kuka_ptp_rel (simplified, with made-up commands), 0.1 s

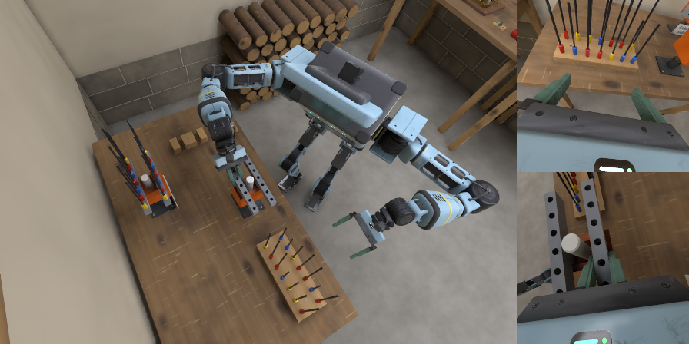R joints 132 42 -81 95 -75 66 -15, 602 -112 938, 23 57 -79, 93 -38 0, 22. L joints 124 89 -85 133 -109 40 26, 514 312 894, 72 -38 -57, -47 -88 0, 110. Torso joints 263. Base. Camera 948 182 1876, -40 -25 -88, -63 78 7

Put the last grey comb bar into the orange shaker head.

R: PTP_REL {A1 0.01, A2 -0.09, A3 0.00, A4 -0.10, A5 -0.01, A6 0.03, A7 -0.02}
R: GRIP(35.9)
